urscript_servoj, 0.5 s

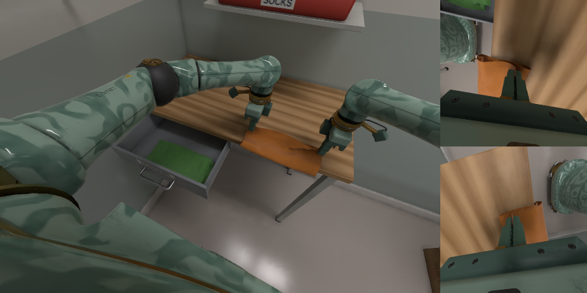R joints 94 18 -103 63 122 -93 -18, 591 -140 836, -6 -1 -100, -100 -1 6, 2. L joints 87 15 -89 60 115 -102 -13, 590 108 836, -7 0 -100, 100 0 -7, 2. Torso joints 277. Base. Head 26 54. Camera 158 31 1302, 52 25 -81, 44 -90 0
servoj([1.6493, 0.3202, -1.7961, 1.0977, 2.1249, -1.6158, -0.3221]) # right
rq_move(250) # right
servoj([1.5238, 0.2597, -1.5472, 1.0521, 2.0063, -1.7832, -0.2241]) # left
rq_move(251) # left
set_torso([0.277])
set_base([0.000, 0.000, 0.0000])
set_head([0.4503, 0.9494])

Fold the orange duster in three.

servoj([1.6354, 0.3177, -1.7986, 1.0978, 2.0966, -1.5940, -0.3234]) # right
rq_move(247) # right
servoj([1.5108, 0.2573, -1.5498, 1.0515, 1.9798, -1.7630, -0.2283]) # left
rq_move(247) # left
